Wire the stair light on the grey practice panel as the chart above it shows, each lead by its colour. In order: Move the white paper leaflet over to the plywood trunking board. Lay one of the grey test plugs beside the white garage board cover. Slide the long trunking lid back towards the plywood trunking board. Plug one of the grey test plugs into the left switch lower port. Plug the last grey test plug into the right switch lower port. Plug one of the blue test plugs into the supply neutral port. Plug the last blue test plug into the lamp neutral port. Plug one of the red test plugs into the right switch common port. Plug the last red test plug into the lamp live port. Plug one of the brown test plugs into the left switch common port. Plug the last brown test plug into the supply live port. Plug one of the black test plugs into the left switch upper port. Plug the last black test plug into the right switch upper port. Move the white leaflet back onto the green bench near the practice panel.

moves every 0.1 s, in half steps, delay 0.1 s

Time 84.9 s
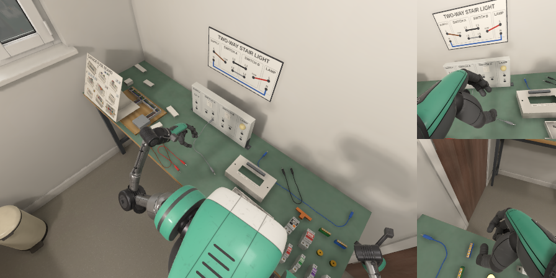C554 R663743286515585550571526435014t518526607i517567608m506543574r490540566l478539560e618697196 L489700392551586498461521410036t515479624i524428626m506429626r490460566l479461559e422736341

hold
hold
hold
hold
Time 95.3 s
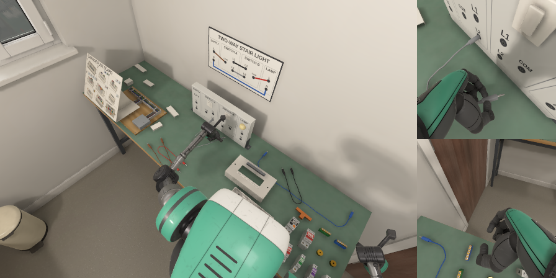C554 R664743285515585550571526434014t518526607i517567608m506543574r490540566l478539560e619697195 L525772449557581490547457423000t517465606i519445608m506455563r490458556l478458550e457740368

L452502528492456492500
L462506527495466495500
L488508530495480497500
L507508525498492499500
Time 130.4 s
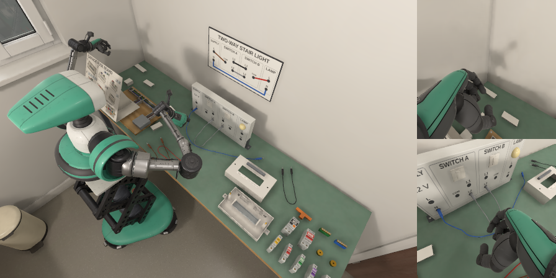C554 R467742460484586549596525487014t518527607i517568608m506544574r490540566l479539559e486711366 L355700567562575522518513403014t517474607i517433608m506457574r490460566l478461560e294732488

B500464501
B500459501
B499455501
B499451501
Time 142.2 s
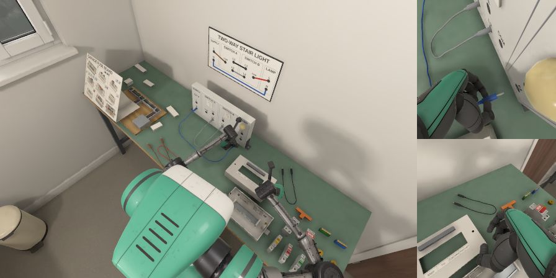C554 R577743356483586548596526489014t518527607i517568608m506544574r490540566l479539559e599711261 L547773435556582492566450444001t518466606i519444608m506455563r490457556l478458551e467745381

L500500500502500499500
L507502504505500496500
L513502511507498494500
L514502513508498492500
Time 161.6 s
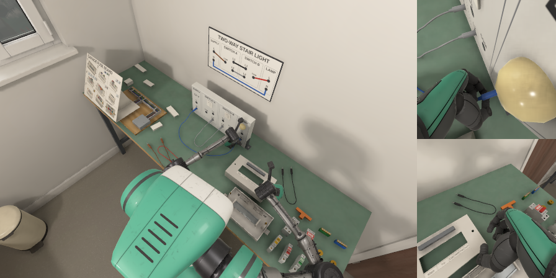C554 R577742356483586549596525489014t518527607i517568608m506544574r490540566l479539559e599711261 L555775440564577501560450438000t516458606i519450608m507454561r490457556l478458551e469744381

L498498501
L496496499
L496496499
hold
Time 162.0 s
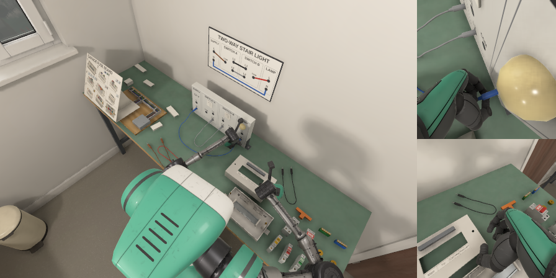C554 R577743356483586548596526489014t518527607i517568608m506544574r490540566l479539559e599711261 L555775440564577500560450438000t516458606i519450608m507454562r490457556l478458551e468745381

Lt506477481i506523478
Lt505480485i505520482r500499499
hold
Lt503486490i503513488m500500502r500501502l500501501
Lt502500498i500498496m500502506r500501504l501502506
Lt501511501i498486499m500503509r500502508l501502505
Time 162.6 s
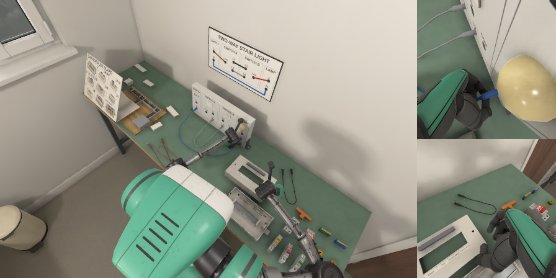C554 R577743356483586548596526489014t518527607i517568608m506544574r490540566l479539559e599711261 L555775440564577500560450438000t516458606i519449608m507455563r490458558l478460553e468745381

Lt501513502i498486500m499501510r500501505l500501506
Lt501512502i499489500m499500509r500501503
Lt500505499r500500502l500500502
Lt500501499i500499500m500499506r500500502l501500502
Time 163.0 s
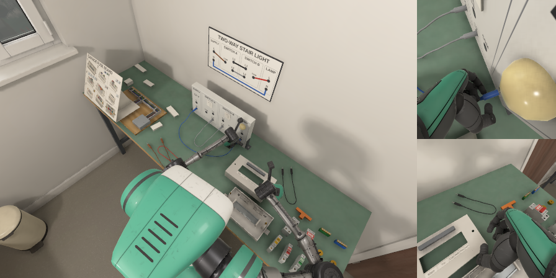C554 R577742356483586549596526489014t518527607i517568608m506544574r490540566l479539559e599711261 L554774440564577500560450438011t517472608i518435608m506457572r490459563l478461558e468745381

Lm500498505r500500502
L501500504499496498500i500501500m500498505
L500498506499492498500r500501501
L498496509499488498500m500498504
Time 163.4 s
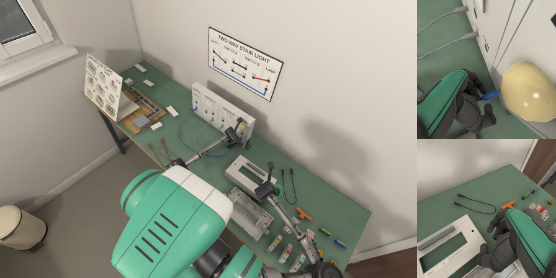C554 R577742356483586549596526489014t518527607i517568608m506544574r490540566l479539559e599711261 L554773440564576502561450439011t517472607i518434608m506457575r490459565l479461560e468745381

L500494508499490498500
L499494504499494498500m500499500
Lm500500498
Lm500501497
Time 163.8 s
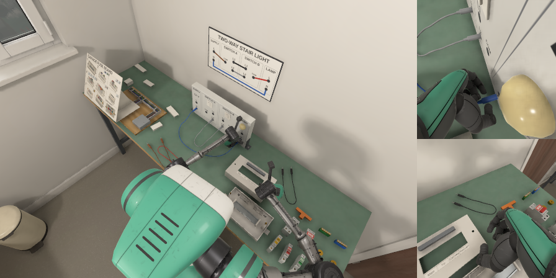C554 R577743356483586548596526489014t518527607i517568608m506544574r490540566l479539559e599711261 L554772442565576505564449443012t517471607i518434608m506455578r490460566l479461560e469744381

hold
Lm500501498
L502502499
Lt500497500i500503500
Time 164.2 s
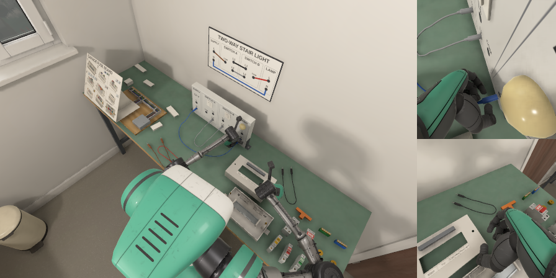C554 R577742356483586548596526489014t518527607i517568608m506544574r490540566l479539559e599711261 L554772442565576505564449443011t517471607i518435608m506456575r490460566l479461560e469744381

Lt500495500i500505500
hold
Li500505500
Lt500498500i500505500
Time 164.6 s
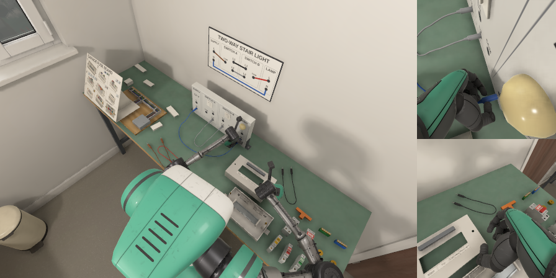C554 R577742356483586549596526489014t518527607i517568608m506544574r490540566l479539559e599711261 L554773442565576505564449443004t517467607i518440608m506457574r490460566l479461560e469744381

Lt500501500i501505500
Lt500503500i501505500
Lt501492495i502508495m500500499r500500499l500500499
L500500500t502480488i503515488m500500497r500500497l500500497
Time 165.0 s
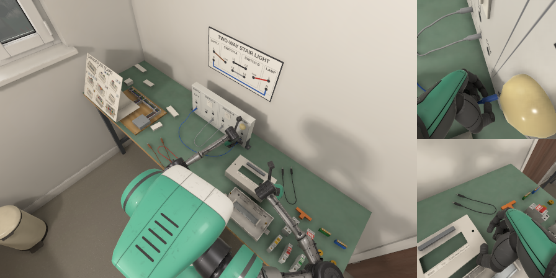C554 R577742356483586548596526489014t518527607i517568608m506544574r490540566l479539559e599711261 L554773442565576505564449443002t517468606i519445608m506456574r490460566l479461560e469744381

Lt504473483i505520483
Li505522482m500500497r500500497l501500497
Li505523482m500500497r500500497
Lt504478486i505520485m500500497l501499498
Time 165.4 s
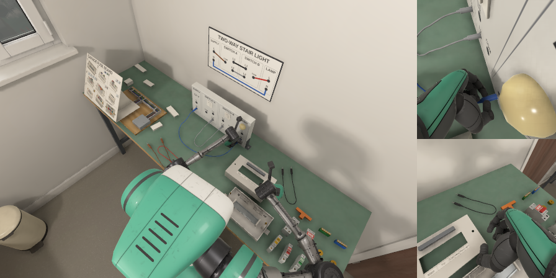C554 R577742356483586549596526489014t518527607i517568608m506544574r490540566l479539559e599711261 L554773442565576505564449443000t517465606i519444608m506456570r490460562l479461556e469744381

Lt503483490i504517489m500500497r500500497l500499498
Lt502487493i503513492m500500497l500500498
Lt502489494i503512493m500500497r500499497l500500498
L501500502m500500497r500499497l500499498
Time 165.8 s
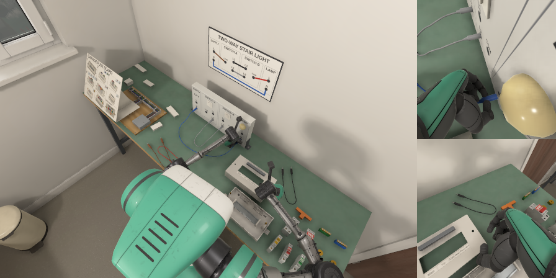C554 R577742356483586549596526489014t518527607i517568608m506544574r490540566l479539559e599711261 L554773442565576505564449443000t517465606i519444608m506456566r490460559l479460553e469744381

L503498503
L506498507t502487493m500499498r500499499l500499498
L511498509t502485491i503514490
L513498511t504482490i504517489m500499499r499498499l500499499
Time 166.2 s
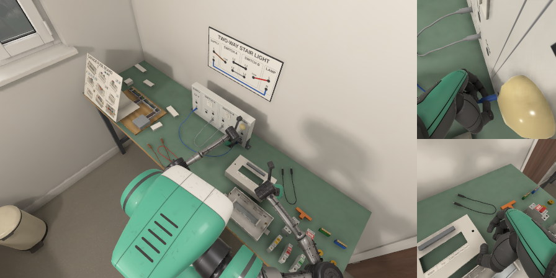C554 R577742356483586549596525489014t518527607i517568608m506544574r490540566l479539559e599711261 L554773442565576505564449443000t516465605i519444608m506455563r490459557l478459551e470744381

L514500513t504480488i504519486
L516500514t505478486i505521484
L516500514t506476484i506523482
hold
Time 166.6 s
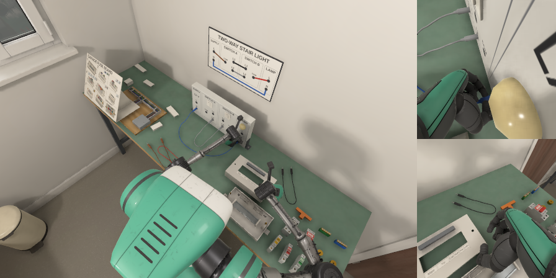C554 R577742356483586549596525489014t518527607i517568608m506544574r490540566l479539559e599711261 L556773443565576505565449444000t515464605i519444608m506455563r490457556l478458551e471743381

hold
hold
L503498503
L497498497
L496500495
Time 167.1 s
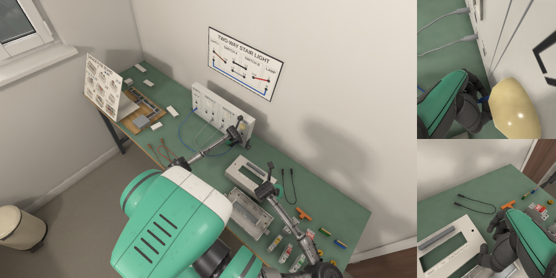C554 R577742356483586549596525489014t518527607i517568608m506544574r490540566l479539559e599711261 L555773443565576506564449443000t516464606i519444608m506455563r490457556l478458551e471743381

L496498495
hold
Lt504475482
hold
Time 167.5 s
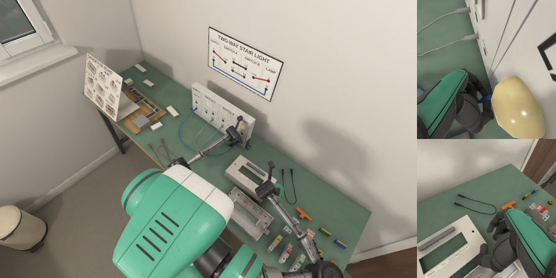C554 R577743356483586548596526489014t518527607i517568608m506544574r490540566l479539559e599711261 L555773443565576505564449443000t517464606i519444608m506455563r490457556l478458551e470744381

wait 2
Lt502487492i503513492
Lt500501500i500501500
Li500499500
Lt500502500i500499500
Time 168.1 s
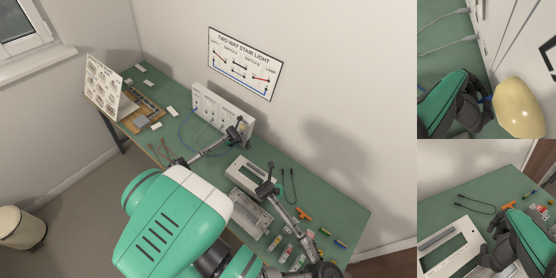C554 R577742356483586548596526489014t518527607i517568608m506544574r490540566l479539559e599711261 L555772443565576505564449443001t517465606i518443609m506455563r490457556l478458551e470744381

Lt500502499i500498499
Lt500503499i500498499
L500500500t500508500i499490499m500501504r500500503l500501503
Lt500507502m500500506r500501504
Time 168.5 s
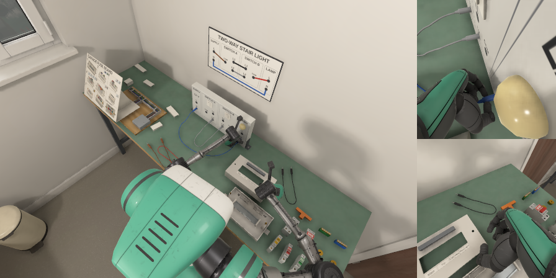C554 R577742356483586548596526489014t518527607i517568608m506544574r490540566l479539559e599711261 L555773443565576505564449443006t517469606i518440608m506455563r490457556l478458551e470744381

Lt500503501i499494500m500500506r500502507l501502505
Lm500500506l501501503
L489492497m500501505r500499503l500500503
L471478491r500500502l500500502
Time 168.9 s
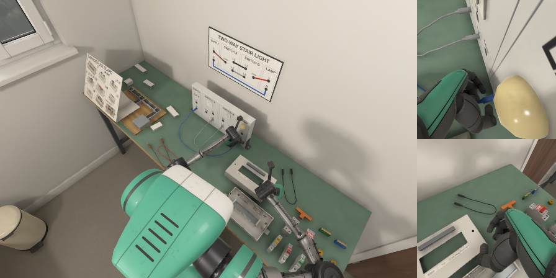C554 R577742356483586548596526489014t518527607i517568608m506544574r490540566l479539559e599711261 L554772442565576505564449443014t517473607i517433608m506456572r490459563l478460556e469744381

L447468488501506502500m500500502r500500502e448512508
L427466485503516503500l501500501e428514511
L413470486505526505500l501500501e413514509
L408478488506534507500r500501501e405510507
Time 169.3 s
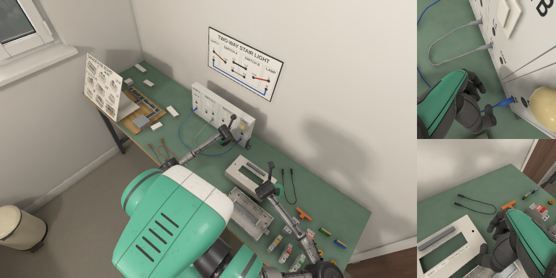C554 R577742356483586549596526489014t518527607i517568608m506544574r490540566l479539559e599711261 L543766439564577502561451438014t517473607i517433608m506456574r490459565l478460558e460746382

L406486490508540508500l500501501
L409492492511542509500
L411492493510544508500
L414494495510544508500
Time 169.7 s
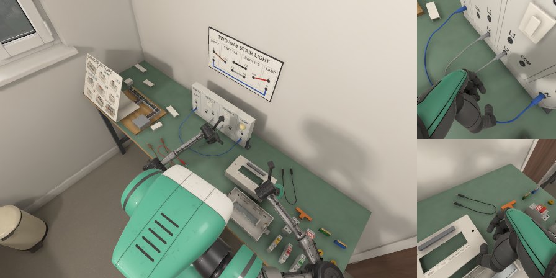C554 R577742356483586549596526489014t518527607i517568608m506544574r490540566l479539559e599711261 L520764437557581488539460417014t517473607i517433608m506456574r490460566l478461559e433747382

L414496495512544505500
L413496493514544505500
L411494491513544503500
L409494492513542503500
